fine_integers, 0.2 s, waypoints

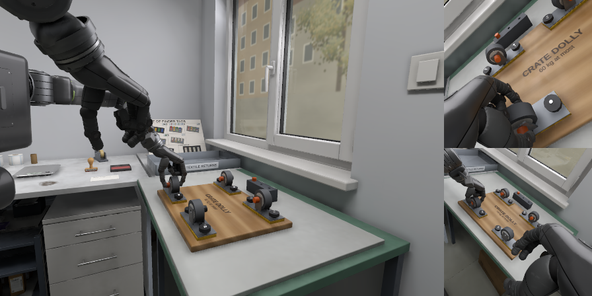R 427 -135 285, -20 24 -95, 65 76 6, 37, tips 15 21 124, 24 72 125, 6 73 125, -10 40 66, -22 39 59. L 438 280 82, 0 -1 -100, -92 -40 1, 25, tips 19 -18 125, 21 -72 125, 6 -43 73, -10 -40 65, -21 -39 58. Base. Camera 602 -524 335, 1 99 -15, 100 0 2
42715,-13537,28471,-9735,-26884,-2329,3682,1483,2086,12440,2352,7242,12548,602,7295,12494,-962,4019,6566,-2156,3927,5902,43812,27964,8218,26219,-17126,45,2486,1880,-1799,12451,2080,-7227,12545,581,-4343,7307,-957,-4025,6461,-2099,-3917,5818,0,0,0

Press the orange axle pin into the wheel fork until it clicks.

42670,-13441,28491,-9742,-26891,-2300,3672,1441,2085,12415,2370,7199,12566,608,7220,12497,-964,4025,6574,-2132,3927,5866,43665,28770,8173,26472,-16868,-36,0,1880,-6199,10751,2080,-3327,10845,681,-4343,7007,-957,-4025,6161,-1999,-3917,5518,-9,21,2
